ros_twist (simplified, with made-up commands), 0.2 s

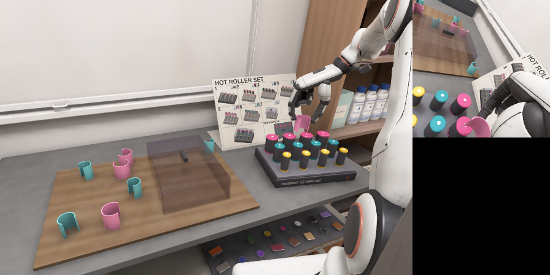R 654 -183 187, 0 1 -100, 42 91 1, 27, tips 21 34 177, 22 101 178, 9 64 89, -14 61 79, -31 59 72. Base. Camera -115 283 540, 87 -12 -47, -13 -99 2

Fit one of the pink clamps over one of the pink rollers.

twist: {linear: {x: 0.039, y: -0.269, z: -0.007}, angular: {x: -0.01, y: -0.03, z: -0.04}}
gripper: {position: 0.012}
thumb: {thumb_x: 0.000, thumb_y: 0.000, thumb_z: 0.000}
index: {index_x: 0.000, index_y: 0.000, index_z: 0.000}
middle: {middle_x: 0.000, middle_y: 0.000, middle_z: 0.000}
ring: {ring_x: 0.000, ring_y: 0.000, ring_z: 0.000}
little: {little_x: 0.000, little_y: 0.000, little_z: 0.000}
cmd_vel: {linear: {x: 0.000, y: 0.000}, angular: {z: 0.00}}
